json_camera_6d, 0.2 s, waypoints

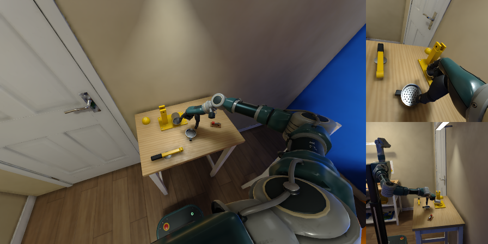R 31 9 717, -26 72 64, -91 -40 7, 58, tips 15 -3 124, 15 96 125, 7 44 74, -10 40 66, -21 39 60. Camera 651, 0 -62 -78
{"arm": {"position": [0.031, 0.009, 0.717], "rotation": [-0.310, 0.570, -0.761, -0.914, -0.399, 0.073], "gripper": 0.058, "thumb": [0.015, -0.003, 0.124], "index": [0.015, 0.096, 0.125], "middle": [0.007, 0.044, 0.074], "ring": [-0.010, 0.040, 0.066], "little": [-0.021, 0.039, 0.060]}}

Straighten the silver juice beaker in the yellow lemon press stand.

{"arm": {"position": [0.025, 0.003, 0.717], "rotation": [-0.238, 0.687, -0.687, -0.933, -0.357, -0.034], "gripper": 0.058, "thumb": [0.016, -0.002, 0.124], "index": [0.015, 0.096, 0.125], "middle": [0.007, 0.044, 0.073], "ring": [-0.010, 0.040, 0.065], "little": [-0.021, 0.039, 0.059]}}
